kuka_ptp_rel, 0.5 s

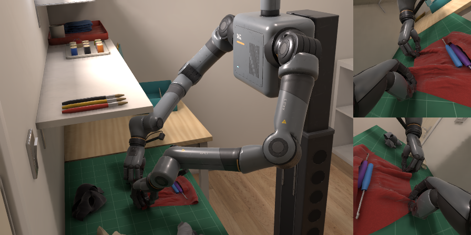R joints 25 42 -55 91 61 -34 -19, 534 -91 794, 3 9 -100, 53 84 10, 0, tips 18 43 119, 24 57 123, 6 58 123, -14 58 121. L joints 20 31 -45 89 58 -42 -30, 534 58 793, 5 -11 -99, -47 88 -12, 0, tips 18 -44 119, 24 -55 122, 6 -58 122, -14 -58 121. Torso joints 757. Base. Camera 731 1207 1581, -25 -89 -38, -95 29 -6

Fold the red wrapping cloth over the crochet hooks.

R: PTP_REL {A1 0.19, A2 -0.15, A3 0.01, A4 -0.22, A5 0.13, A6 -0.07, A7 -0.08}
R: SET_thumb({thumb_x 0.4, thumb_y 4.2, thumb_z -0.3})
R: SET_index({index_x -1.1, index_y -4.2, index_z -0.9})
R: SET_middle({middle_x 0.0, middle_y -4.2, middle_z -0.7})
R: SET_ring({ring_x 0.6, ring_y -5.2, ring_z 0.1})
L: PTP_REL {A1 0.09, A2 -0.11, A3 -0.03, A4 -0.04, A5 -0.12, A6 -0.05, A7 0.14}
L: SET_thumb({thumb_x -0.4, thumb_y -4.1, thumb_z -0.9})
L: SET_index({index_x -1.1, index_y 3.3, index_z -0.8})
L: SET_middle({middle_x 0.0, middle_y 2.8, middle_z 0.1})
L: SET_ring({ring_x 0.5, ring_y 5.0, ring_z 0.0})
